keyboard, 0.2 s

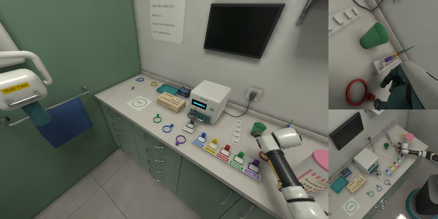R 578 601 389, 27 95 -16, 56 -3 83, 14, tips 15 26 124, 16 67 125, 6 44 74, -10 41 66, -22 39 59. Base. Camera 669, 0 64 77, 100 0 0

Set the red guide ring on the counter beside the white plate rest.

> d13 f9 s7 k1 q5 l1 z2
